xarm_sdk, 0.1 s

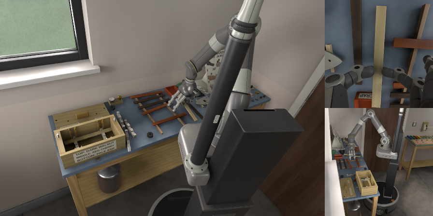R 523 41 41, 0 0 -100, -39 92 0, 14, tips 0 -22 158, 30 109 169, 0 16 159, -30 109 169. Base. Camera -500 416 866, 75 -17 -63, -13 -99 11
arm.set_servo_cartesian([523.0, 40.6, 41.4, -180.0, 0.2, -156.7])
arm.set_gripper_position(81)
arm.move_thumb(0.0, -21.8, 157.9)
arm.move_index(30.3, 109.3, 168.5)
arm.move_middle(0.0, 16.0, 159.5)
arm.move_ring(-30.3, 109.1, 168.8)
base.move(0.0, 0.0, 0.0)

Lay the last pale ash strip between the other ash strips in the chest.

arm.set_servo_cartesian([522.6, 40.8, 48.5, -180.1, -0.1, -156.8])
arm.set_gripper_position(1)
arm.move_thumb(0.0, -18.4, 156.8)
arm.move_index(30.3, 101.4, 172.9)
arm.move_middle(0.0, 12.0, 157.7)
arm.move_ring(-30.3, 102.3, 172.6)
